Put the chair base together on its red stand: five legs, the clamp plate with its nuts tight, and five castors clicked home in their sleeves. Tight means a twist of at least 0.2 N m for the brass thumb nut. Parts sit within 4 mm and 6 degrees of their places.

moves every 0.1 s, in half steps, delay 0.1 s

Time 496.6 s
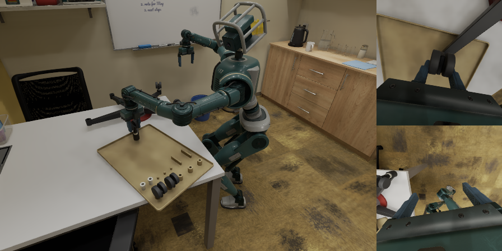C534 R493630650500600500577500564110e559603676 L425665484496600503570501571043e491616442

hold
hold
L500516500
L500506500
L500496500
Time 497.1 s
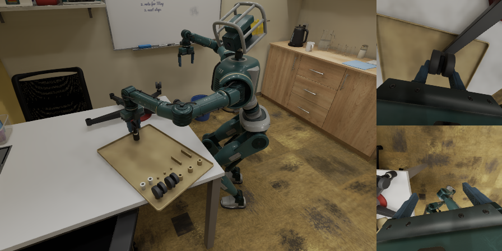C534 R493630650500600500577500564110e559603676 L425665483496600503570500571043e491616442

L500488500
L500490500
hold
hold
hold
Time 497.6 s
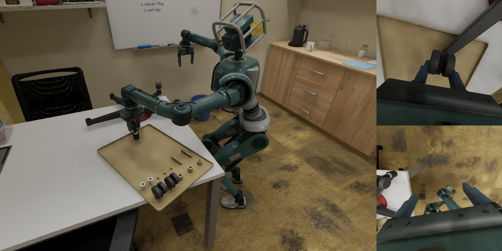C534 R493630650500600500577500564110e559603676 L425664484497600502570501571043e490615442

L499498498
L502500499
L510502502503496501500
L522502504503492501500
L541500510500484500500
L561502518500476500500
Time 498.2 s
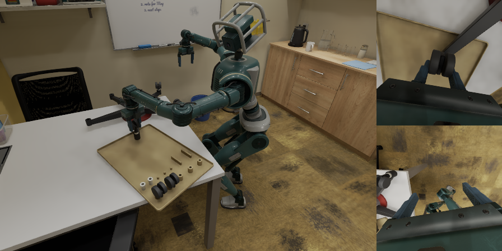C534 R493630650500600500577500564110e559603676 L428664484496600502567501574043e492616439

L580502528502468499500
L593502540502462499500
L598504550500458500500
L596504558500458500500
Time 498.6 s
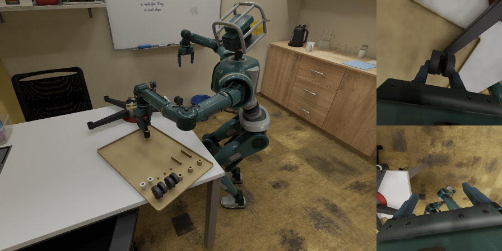C534 R493630650500600500577500564110e559603676 L444663490496600501547501588043e498617433

L590504566500458500500
L584504571499458498500
L579504578499458498500e474502529
L573504584499458498500
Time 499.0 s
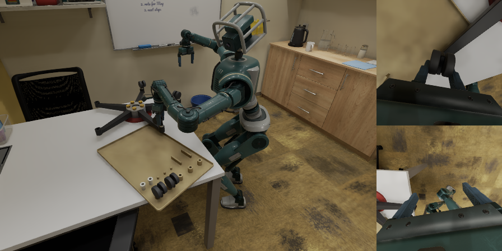C534 R493630650500600500577500564110e559603676 L463663503495600500519501598043e495618436

L565504590499460498500
L558506594500460500500
L551506598500460500500
L544504603500458500500
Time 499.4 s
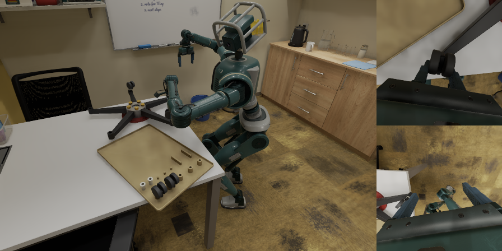C534 R493630650500600500577500564110e559603676 L476663521495600499488500599043e486620450

L535504606500460500500e457490604
L527504603500460500500e464474604
L516506591500466500500e475478594
L508506577500472500500
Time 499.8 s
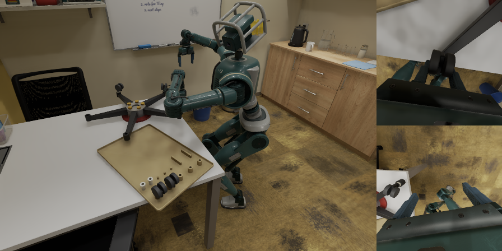C534 R493630650500600500577500564110e559603676 L485663544496600498458500591043e479617470

L503504553500482500500
L499504532500490500500
L497504515
L496506505
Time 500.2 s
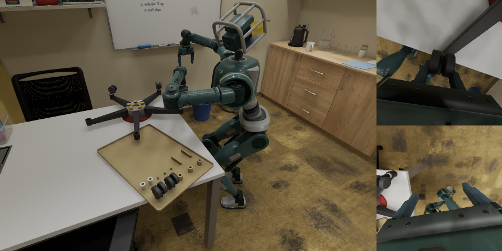C534 R493630650500600500577500564110e559603676 L486663551496600497449500586043e478617478

L495506494500504500500
L495504487500508500500
L493504483
L493504483499508498500
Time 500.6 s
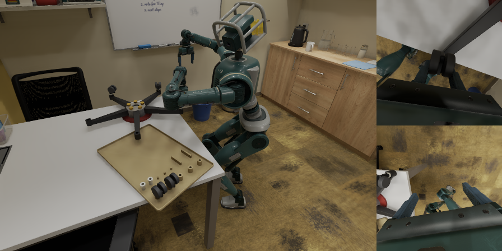C534 R493630650500600500577500564110e559603676 L485663550496600498450500587043e478617476

hold
hold
hold
L500500500500500500500
hold
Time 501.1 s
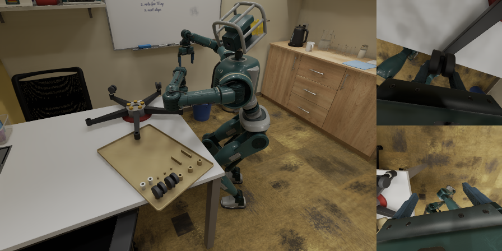C534 R493630650500600500577500564110e559603676 L485663548496600498452500588043e478617475

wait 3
L500500500
hold
hold
L500500500500500500513
hold
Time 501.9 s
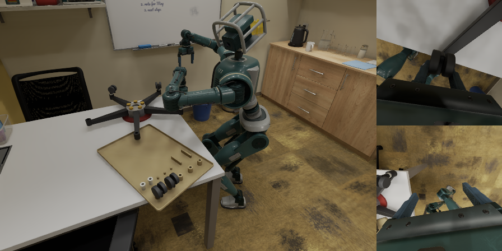C534 R493630650500600500577500564110e559603676 L485663548496600498452500588044e478617475

hold
hold
hold
L499494498500502500500
L496484497
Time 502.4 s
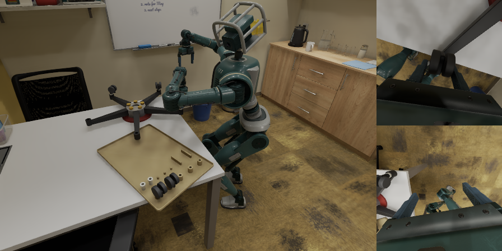C534 R493630650500600500577500564110e559603676 L485663548496600498452500588056e478616475

Re500500500 L496464497e499466498
Re500500500 L499438498e500440500
L499426489500498500500e503436492
L495430473499494498497e509434473
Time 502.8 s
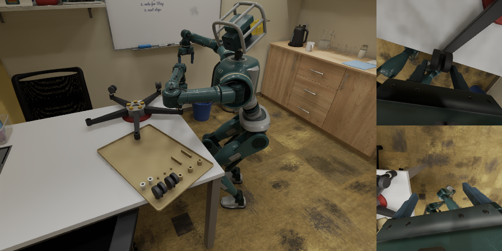C534 R493630650500600500577500564110e559603676 L485654548496600498453500588056e478607474

L487452441499488498500e516452440
L482474408502482499495e526480407
L479496385502476499500e537506384
L476510375502474499496e549518378
